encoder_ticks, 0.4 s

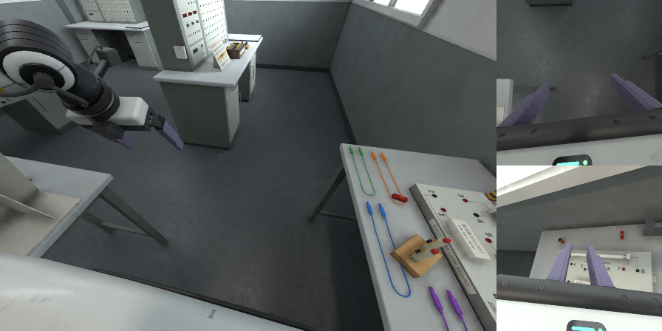R joints 114 106 -81 119 -123 99 96, 343 -650 365, 41 -59 -69, -87 -5 -48, 32. L joints 90 79 -73 130 -101 91 60, 429 342 250, 41 7 -91, 18 -98 0, 128. Torso joints 384. Base. Head 12 48. Camera 146 17 551, 65 14 -75, 21 -98 0
3348,3257,1128,3400,652,3171,3140,32,3073,2945,1215,3523,903,3080,2726,128,384,0,0,2048,2188,2598

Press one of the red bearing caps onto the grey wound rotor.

3310,3284,1094,3370,645,3120,3110,32,3073,2944,1215,3523,903,3080,2726,128,384,0,0,2048,2188,2598
